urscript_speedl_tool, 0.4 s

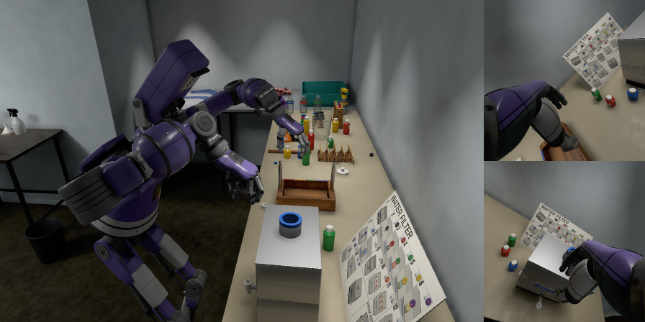R -14 474 772, 1 100 0, 96 -1 -29, 34, tips 15 22 124, 24 71 125, 7 71 125, -10 40 66. L 160 510 1139, 0 100 0, -89 0 45, 67, tips 15 -6 124, 24 -87 125, 7 -88 126, -10 -40 66. Base. Camera 818, -2 43 90, 100 4 0

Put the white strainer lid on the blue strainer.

speedl(in_tool([0.000, 0.000, 0.000, 0.00, 0.00, 0.00]), a=5) # right
rq_move(166) # right
set_thumb([0.000, 0.000, 0.000]) # right
set_index([0.000, 0.000, 0.000]) # right
set_middle([0.000, 0.000, 0.000]) # right
set_ring([0.000, 0.000, 0.000]) # right
speedl(in_tool([0.000, 0.000, 0.000, 0.00, 0.00, 0.00]), a=5) # left
rq_move(78) # left
set_thumb([0.000, 0.000, 0.000]) # left
set_index([0.000, 0.000, 0.000]) # left
set_middle([0.000, 0.000, 0.000]) # left
set_ring([0.000, 0.000, 0.000]) # left
set_base([0.067, 0.151, 0.303])
